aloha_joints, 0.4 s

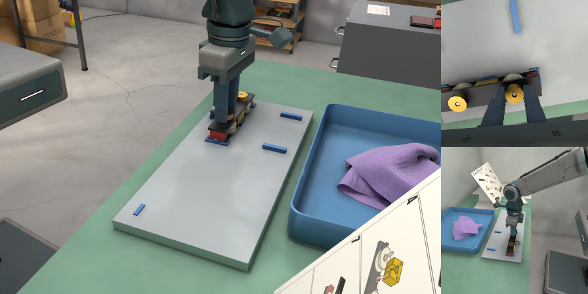R joints -62 52 -54 98 49 57 166, 540 235 59, 0 0 -100, 6 -100 0, 24. Torso joints 481. Camera 844 -314 394, -41 73 -55, 86 51 3
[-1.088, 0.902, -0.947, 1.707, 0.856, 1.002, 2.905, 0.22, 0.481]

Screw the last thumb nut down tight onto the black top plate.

[-1.087, 0.902, -0.944, 1.708, 0.855, 0.998, 2.897, 0.33, 0.481]
